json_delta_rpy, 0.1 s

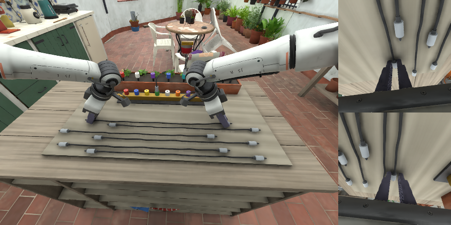R 492 -231 29, -2 -57 -82, 100 -5 0, 20. L 508 328 29, 3 57 -82, -100 6 0, 14. Base. Head 0 46. Camera 150 0 435, 70 0 -72, 0 -100 0

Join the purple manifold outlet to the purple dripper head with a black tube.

{"right": {"grip": 0.00}, "left": {"grip": 0.00}}
